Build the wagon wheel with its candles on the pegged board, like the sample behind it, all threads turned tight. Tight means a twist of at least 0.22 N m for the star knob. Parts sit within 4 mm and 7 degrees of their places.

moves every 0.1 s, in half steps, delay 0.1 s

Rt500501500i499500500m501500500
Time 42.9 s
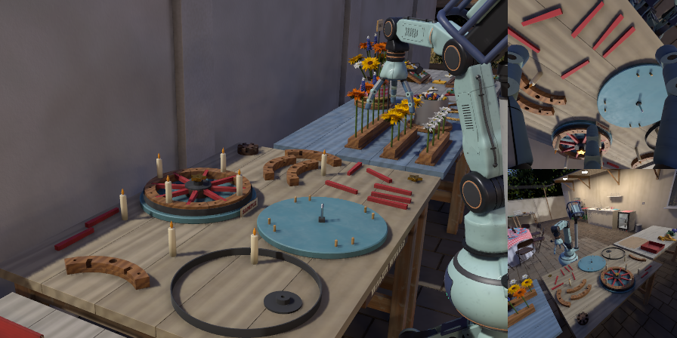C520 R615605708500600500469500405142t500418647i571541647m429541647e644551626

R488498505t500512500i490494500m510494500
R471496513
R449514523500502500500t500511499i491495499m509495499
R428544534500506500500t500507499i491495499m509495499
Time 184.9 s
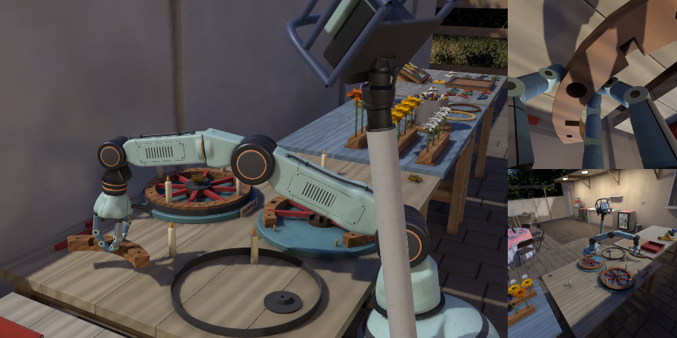C520 R411662567488599494454490412022t500458647i506505646m495505646e504598553

R582428542494562492500
R592450547495568490500
R594468547497570490500
R590480547497570490500
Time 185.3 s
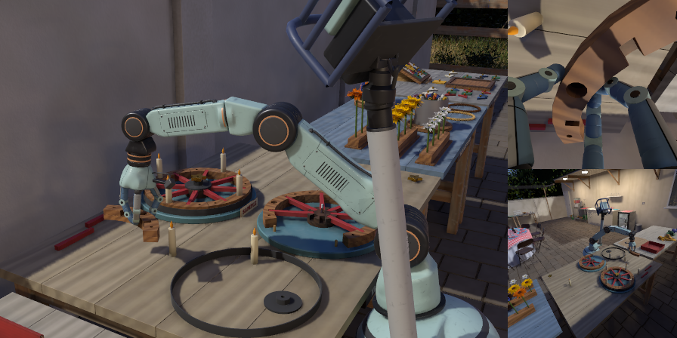C520 R430650576492600496417491444022t500458647i506505646m495505646e519579556

R586488547497570490500
R584494544499570490500
R580498540498570492500
R578500540498570492500
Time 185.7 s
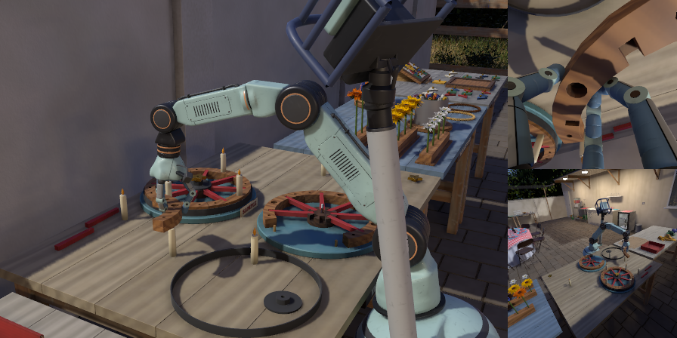C520 R449649586496600497400495494022t500458647i506505646m495505646e531568557

R578502542500572492500
R576502540501570490500
R576502540500570492500
R576504540502570492500
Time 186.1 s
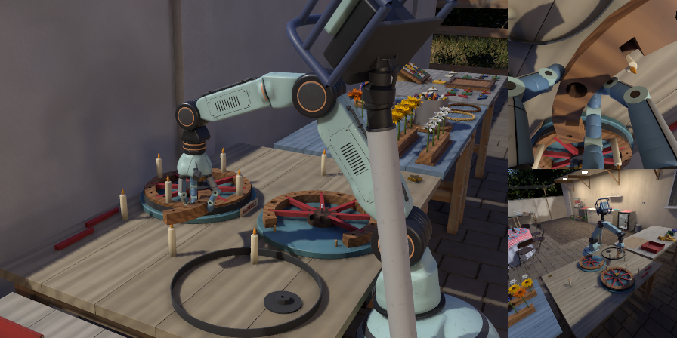C520 R463649594500600498408501540022t500458647i506505646m495505646e538564558

R578506538504570492500
R578506540504572492500
R580504542504572494500
R580504542504570494500
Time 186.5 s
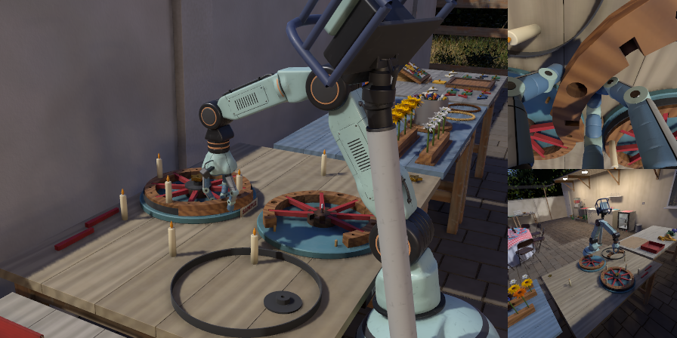C520 R480651603504600500442502581022t500458647i506505646m495505646e546559558

R584506542506570494500
R586506545506570492500
R592506547506570492500
R597506551508570494500
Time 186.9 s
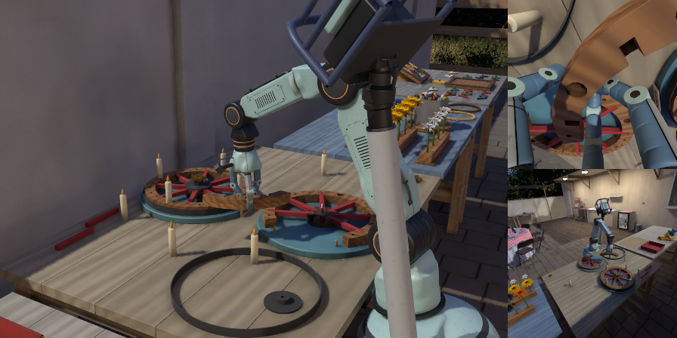C520 R502652614508600501498499600022t500458647i506505646m495505646e554555558

R601514553508566496500
R599524551508558496500
R580538542506544494500
R547550524504528496500
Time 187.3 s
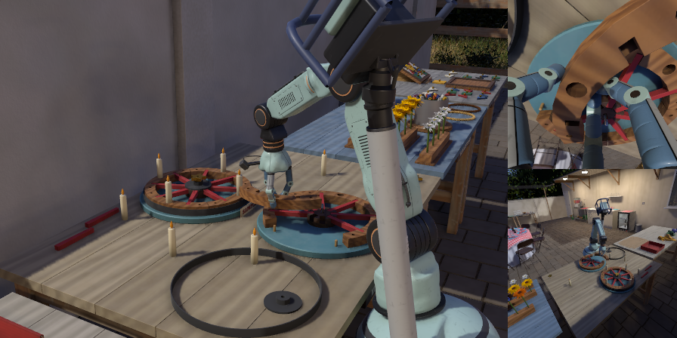C520 R522658625511599502540494591022t500458647i506505646m495505646e558555560

R520544509504514498500
R504520502
hold
R498498500500500500500
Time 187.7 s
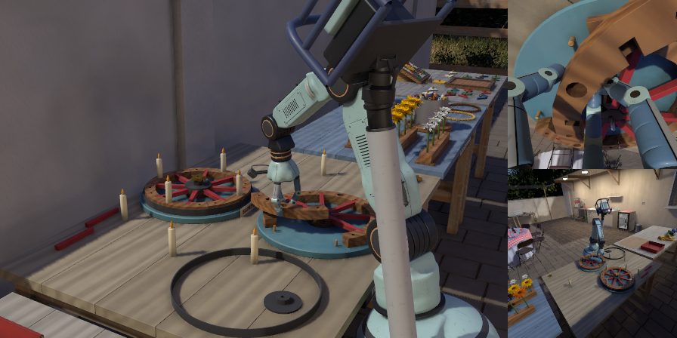C520 R525664626512599503546492589022t500458647i506505646m495505646e557556562

hold
R509504484
R524508457
R536512432
R543514414
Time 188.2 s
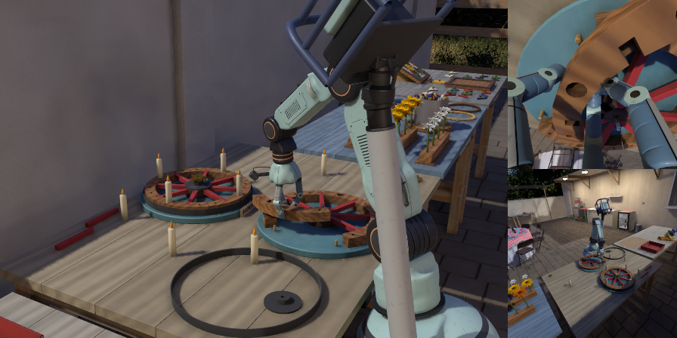C520 R527665622512599502546492588022t500458647i506505646m495505646e559554559

R540518420
R531524442498502502500
R518520467
R507508486498500500500
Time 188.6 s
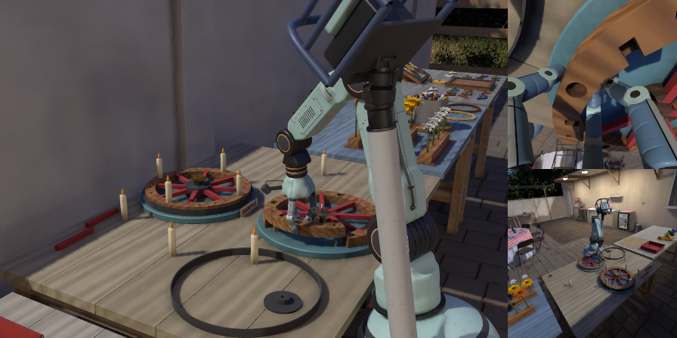C520 R536670605511599502547493588022t500458647i506505646m495505646e566550549

hold
hold
hold
R500500502
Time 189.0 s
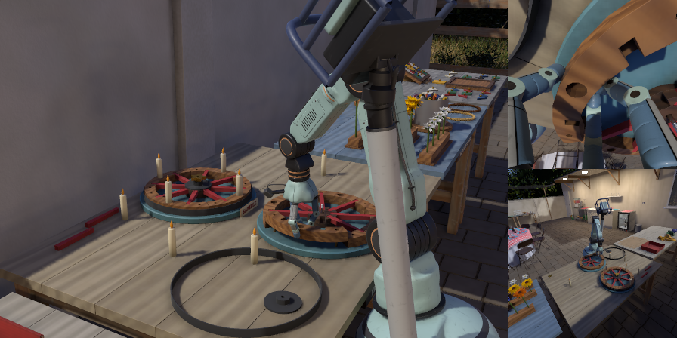C520 R536670604511599502546493588022t500458647i506505646m495505646e566550549

R502502506
R502504506
R500504502502500500500
R500504500
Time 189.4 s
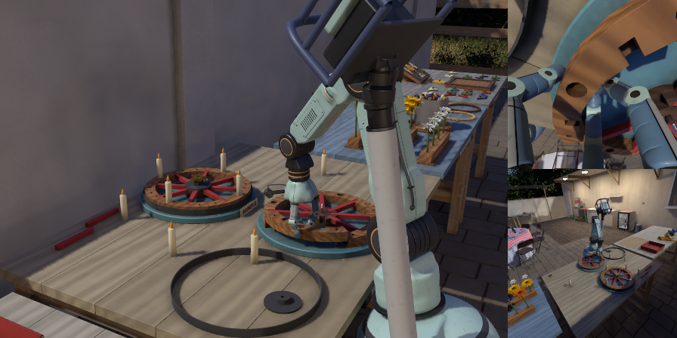C520 R536671605511599502546493588022t500458647i506505646m495505646e565550549

R500504500
R500506500
R500506500
R500506500
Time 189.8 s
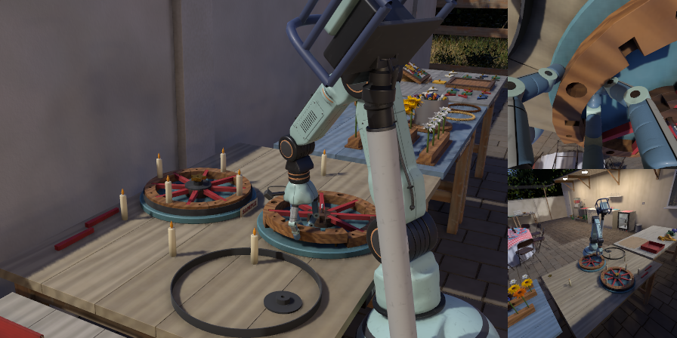C520 R536672605511599503546492588022t500458647i506505646m495505646e565551550

R500508500
R500510500
R500510500
R500510500
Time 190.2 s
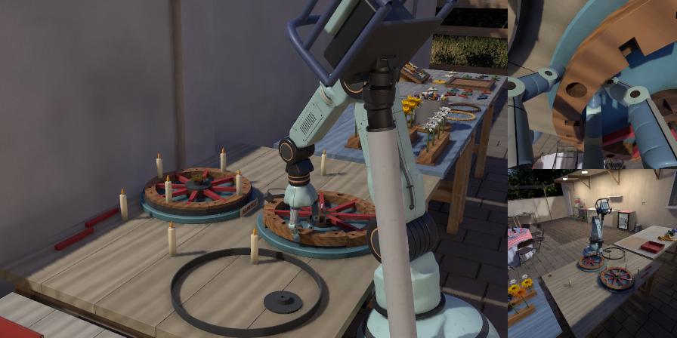C520 R536674605511599503546492588022t500458647i506505646m495505646e564551551

R500510500
R500508500
R500504500
hold
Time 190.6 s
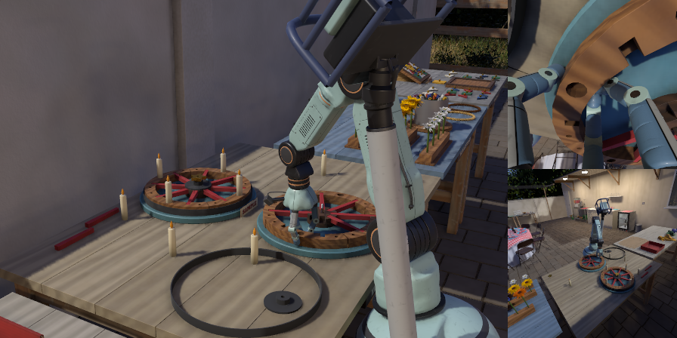C520 R536676605511599503546492588022t500458647i506505646m495505646e563551552

hold
R500502498t500516497i485489489m515489489
Rt500500502i506502502m493502502
R498502498t500476504i542523507m456523507
R498502498t500463500i560533501m436534500
R498502498t500465497i557531497m442532496
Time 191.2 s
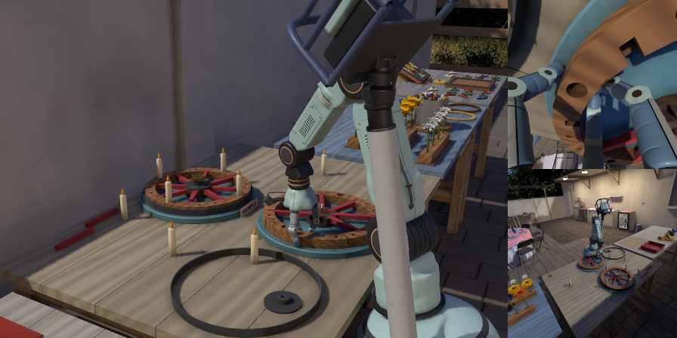C520 R536676605511599502546493588055t500446650i520513651m475515653e563551552

R498504498i552529490m466519492
Ri533518488m487508495
R498500498i509505496
Ri497498501
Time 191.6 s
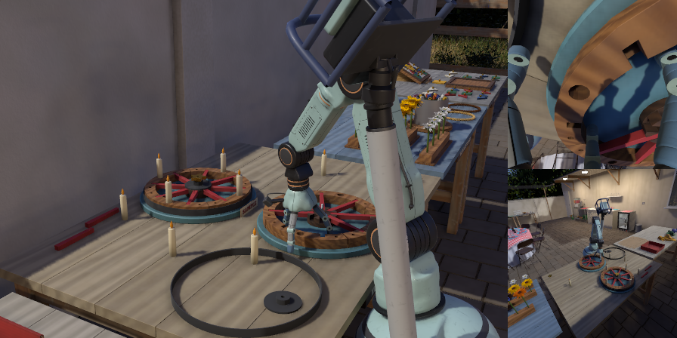C520 R536677604511599503546492588142t500419646i576544643m430540647e563551552

R498498498t500501500
R498500498i495497502
hold
R500500498i499499501
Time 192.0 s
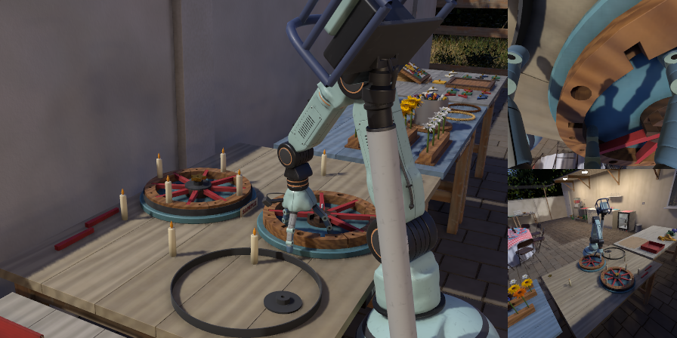C520 R536677604511599503546492588142t500419646i571541646m430541646e563551552

R500500498
R498500498
R498500498
R498500498
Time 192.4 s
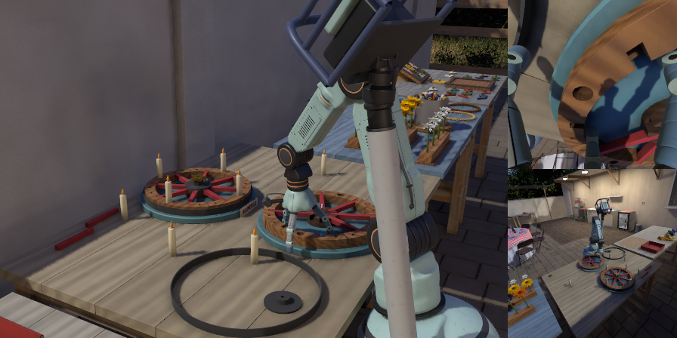C520 R535677603511599503546492588142t500420646i570540646m430541646e563551552

hold
R498500498
R498496498
R496476502500494500500
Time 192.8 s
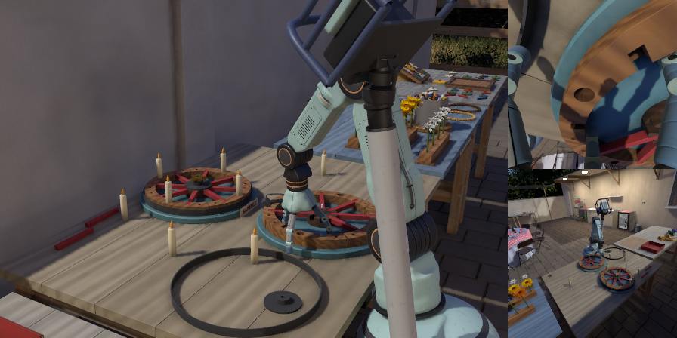C520 R535677603511599503546492588142t500420646i570540647m430541646e563551552

R491454512502484498500
R480444529504464496500
R466444546506444492500
R457454554509432490500
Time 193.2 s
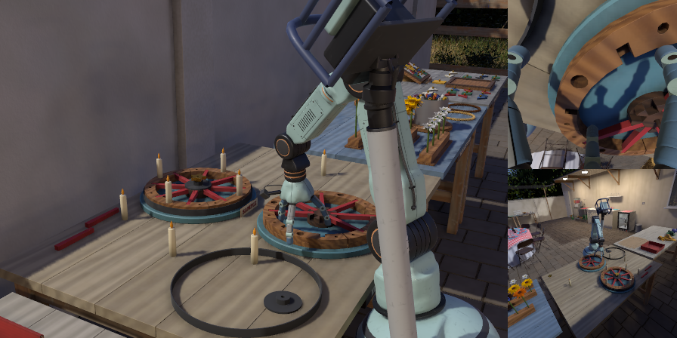C520 R532667607512599507528490595142t500420646i570540647m430541646e565550549

R453462556509430488500
R451468555509430486500
R449476553511432487500
R445480551511432487500
